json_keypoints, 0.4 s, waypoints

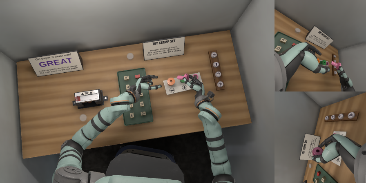R 526 -111 961, 55 83 -4, 57 -41 -71, 19, tips 13 17 104, 13 59 105, 6 38 53. L 483 15 981, 32 -94 -14, -74 -34 58, 32, tips 13 -9 105, 13 -69 106, 5 -37 62. Base. Camera 163 25 2205, 21 5 -98, 17 -99 -2
{"right": {"points": [460.1, -211.4, 965.1, 515.2, -103.5, 974.3, 537.4, -119.4, 946.8], "thumb": [13.1, 17.2, 104.5], "index": [12.8, 59.2, 105.3], "middle": [5.7, 37.9, 52.7]}, "left": {"points": [444.4, 127.3, 998.5, 463.9, 6.1, 996.3, 502.2, 23.9, 966.1], "thumb": [12.7, -8.5, 104.5], "index": [12.6, -69.4, 105.8], "middle": [5.4, -36.7, 61.9]}, "base": [0.0, 0.0, 0.000]}

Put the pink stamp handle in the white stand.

{"right": {"points": [484.2, -226.9, 990.0, 543.8, -129.9, 950.4, 557.3, -145.4, 939.5], "thumb": [13.9, 33.4, 100.4], "index": [14.7, 44.2, 101.3], "middle": [5.7, 37.9, 52.6]}, "left": {"points": [447.7, 125.3, 1040.6, 459.2, 13.0, 992.4, 503.0, 36.3, 976.7], "thumb": [12.8, -8.6, 104.5], "index": [12.6, -69.6, 105.8], "middle": [5.4, -36.4, 61.6]}}
